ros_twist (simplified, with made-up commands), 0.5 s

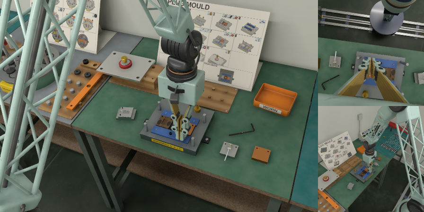R 556 -159 837, -12 0 -99, 0 100 0, 2. Base. Camera -55 -458 1672, 60 36 -72, 44 -90 -9

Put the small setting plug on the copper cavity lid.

twist: {linear: {x: 0.002, y: -0.100, z: 0.111}, angular: {x: 0.00, y: 0.00, z: 0.00}}
gripper: {position: 0.000}
cmd_vel: {linear: {x: 0.000, y: 0.000}, angular: {z: 0.000}}
